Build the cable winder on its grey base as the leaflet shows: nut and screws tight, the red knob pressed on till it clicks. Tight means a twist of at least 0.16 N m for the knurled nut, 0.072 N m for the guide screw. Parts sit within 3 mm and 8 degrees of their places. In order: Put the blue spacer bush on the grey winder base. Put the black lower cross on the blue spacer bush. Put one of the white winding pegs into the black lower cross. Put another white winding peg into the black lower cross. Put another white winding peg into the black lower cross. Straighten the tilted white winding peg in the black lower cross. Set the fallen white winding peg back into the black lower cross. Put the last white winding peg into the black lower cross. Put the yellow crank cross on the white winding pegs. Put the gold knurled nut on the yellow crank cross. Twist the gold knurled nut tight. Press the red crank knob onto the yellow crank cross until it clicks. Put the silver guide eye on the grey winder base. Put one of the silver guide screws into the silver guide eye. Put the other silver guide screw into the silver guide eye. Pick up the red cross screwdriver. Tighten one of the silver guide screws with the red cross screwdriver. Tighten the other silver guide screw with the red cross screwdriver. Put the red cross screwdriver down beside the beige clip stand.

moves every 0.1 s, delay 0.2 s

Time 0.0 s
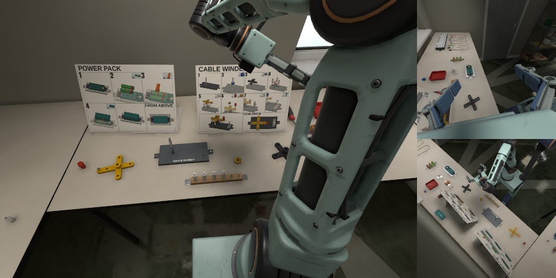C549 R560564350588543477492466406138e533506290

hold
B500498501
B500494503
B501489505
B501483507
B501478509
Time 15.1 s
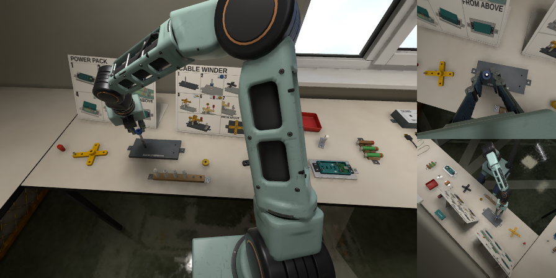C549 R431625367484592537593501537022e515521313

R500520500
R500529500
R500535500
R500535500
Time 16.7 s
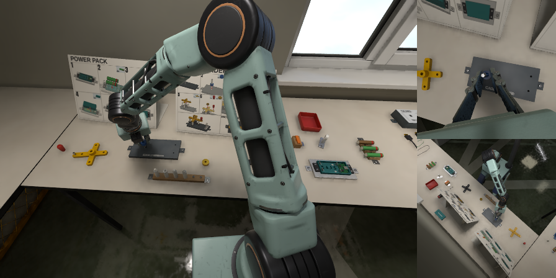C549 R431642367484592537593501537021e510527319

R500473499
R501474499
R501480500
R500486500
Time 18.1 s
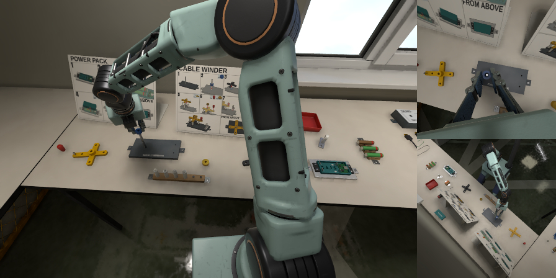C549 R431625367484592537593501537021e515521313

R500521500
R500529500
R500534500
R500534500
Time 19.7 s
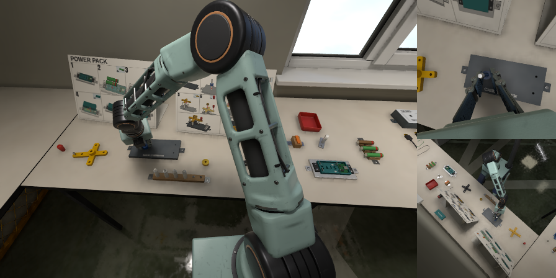C549 R431649367484592537593501537021e507529320

R500473500
R500473500
R501473500
R500474500
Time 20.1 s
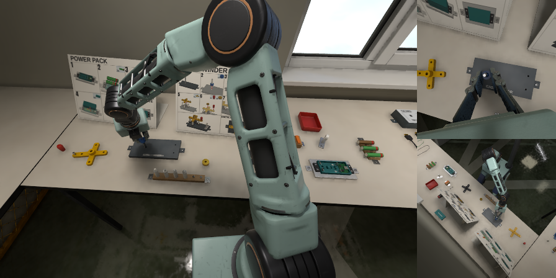C549 R431637367484592537593501537021e512525317

R500480500
R500486500
R500492500
hold
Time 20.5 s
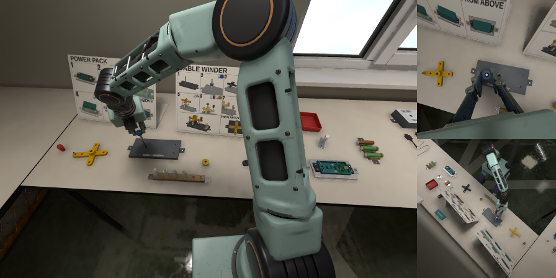C549 R431626367484592537593501537021e515521314

hold
hold
hold
R500502500
R500503500
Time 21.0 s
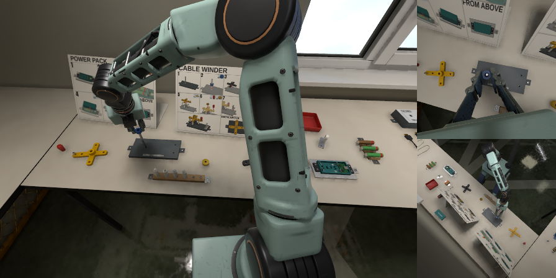C549 R431624367484592537593501537021e515521313

R499505500
R499507500
R500514500
R500521500
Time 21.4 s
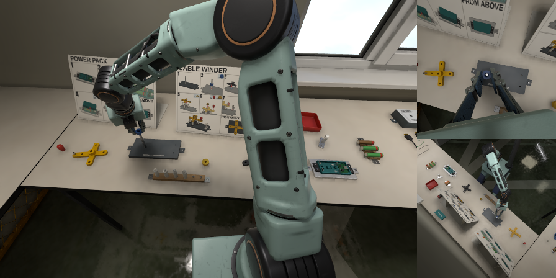C549 R431626367484592537593501537021e515521313

R500529500
R500534500
R500534500
R500532501
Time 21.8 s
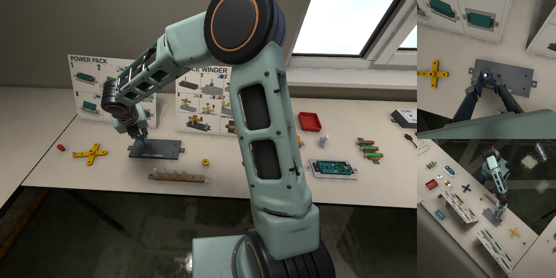C549 R431636367484592537593501537021e512524316

R500525500
R500517500
R501508500
hold
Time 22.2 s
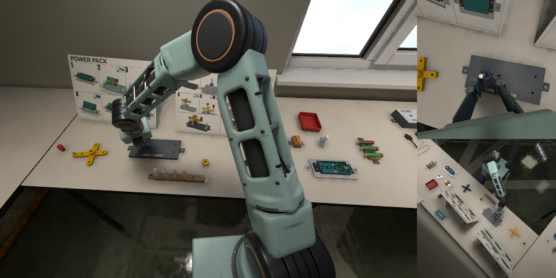C549 R431649367484592537593501537021e507529320

hold
R501493500e506499502
R501483500e510495499
R500474500e510491494
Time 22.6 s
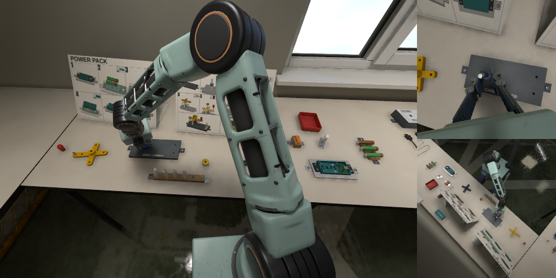C549 R431649367484592537593501537021e507529320

R500473500e509490492
R500473500
R500473500
R500473500
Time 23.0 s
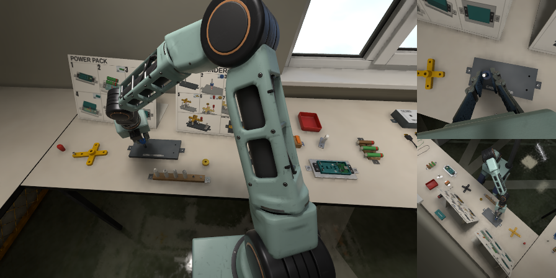C549 R431639367484592537593501537021e511526318

R500475500
R500480499
R500487499
R500492501
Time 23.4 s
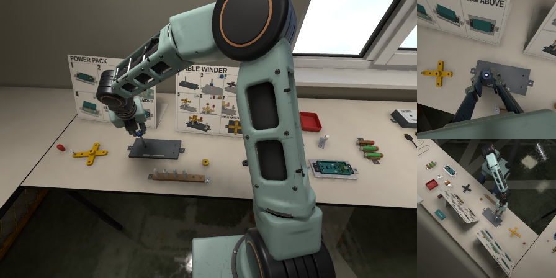C549 R431627367484592537593501537021e514522314

hold
hold
hold
hold
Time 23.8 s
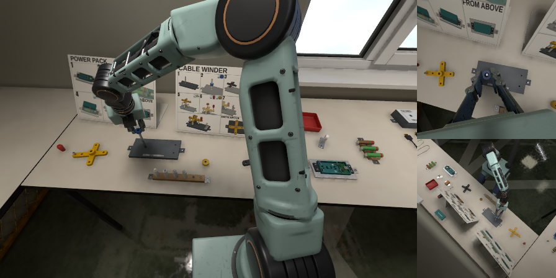C549 R431624367484592537593501537021e515521313

R500501500
R500503500499500500500
R500505500
R500507501
R499513500
R499521500
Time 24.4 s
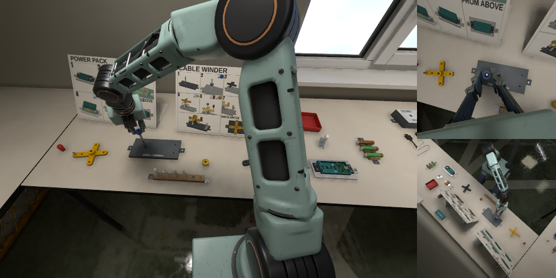C549 R431626367484592536593501537021e515521314

R500528500
R500533500
R500534500
R500532500
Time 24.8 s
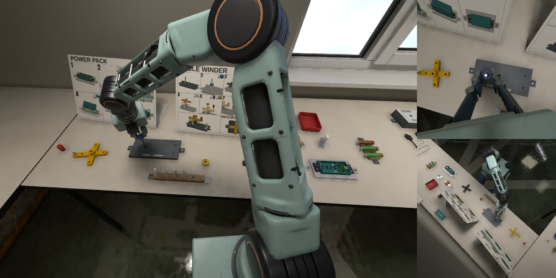C549 R431634367484592536593501537021e512524316

R500523500
R500515500
R500508500
hold
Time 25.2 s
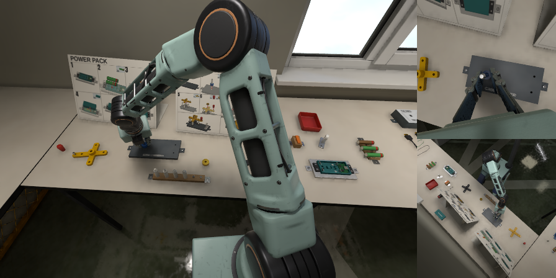C549 R431648367484592536593501537021e508529320

hold
R500501500500500500515
hold
hold
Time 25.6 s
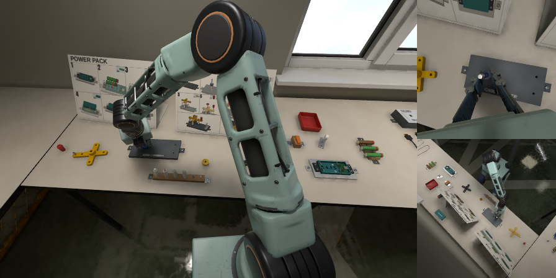C549 R431649367484592536593501537021e507530321

hold
hold
hold
R502489496499501500500
R505478491499503501507
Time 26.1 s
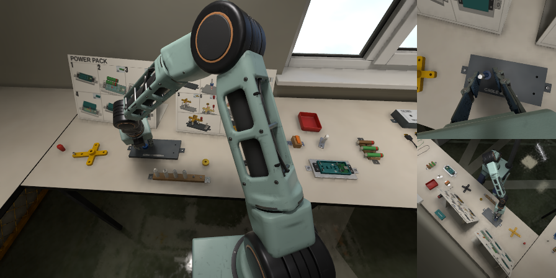C549 R431650367484592536593501537037e507530320

R508469486498509502500
R511467484496515502500
R515472484495517502500
R520478486496518503500e514484483
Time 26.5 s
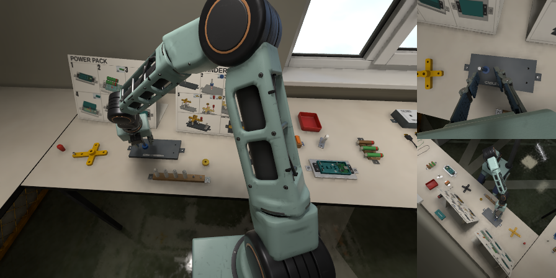C549 R433639362485592535596505528044e510524316

R525484487496518503500
R530488488496518502500
R535493490496518502500
R540496491495519502500
